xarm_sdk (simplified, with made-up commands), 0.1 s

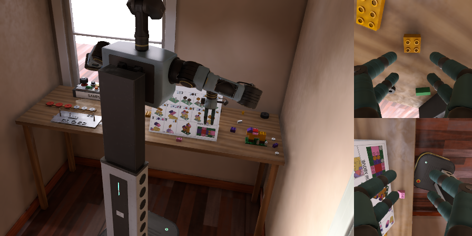R 333 -251 1002, 0 0 -100, -95 -32 0, 46, tips 19 -31 131, 19 31 131, -19 31 131, -19 -30 131. L 483 333 871, 10 10 -99, -70 71 0, 46, tips 19 31 131, 19 -31 131, -19 -31 131, -19 31 131. Base. Camera -1135 -782 1904, 77 38 -50, 47 -88 5
right.set_servo_cartesian([332.6, -251.2, 1001.6, 179.7, -0.1, -71.1])
right.set_gripper_position(351)
right.move_thumb(18.9, -31.1, 130.7)
right.move_index(18.6, 31.3, 131.2)
right.move_middle(-18.6, 30.8, 131.1)
right.move_ring(-18.6, -30.4, 130.6)
left.set_servo_cartesian([482.8, 332.8, 871.3, 179.9, 8.4, -135.2])
left.set_gripper_position(351)
left.move_thumb(18.9, 31.4, 130.9)
left.move_index(18.6, -30.8, 130.9)
left.move_middle(-18.6, -30.6, 131.1)
left.move_ring(-18.6, 30.7, 130.9)
base.move(0.0, 0.0, 0.0)

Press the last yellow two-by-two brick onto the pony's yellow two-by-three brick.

right.set_servo_cartesian([332.8, -251.2, 1001.5, 179.7, -0.1, -71.1])
right.set_gripper_position(349)
right.move_thumb(18.8, -31.5, 130.7)
right.move_index(18.6, 31.6, 131.1)
right.move_middle(-18.6, 30.4, 130.7)
right.move_ring(-18.6, -30.0, 130.6)
left.set_servo_cartesian([484.3, 331.9, 857.2, 179.9, 8.4, -135.2])
left.set_gripper_position(290)
left.move_thumb(18.9, 26.4, 130.4)
left.move_index(18.6, -23.3, 129.9)
left.move_middle(-18.6, -22.6, 130.1)
left.move_ring(-18.6, 23.2, 129.9)
base.move(0.0, 0.1, 0.0)
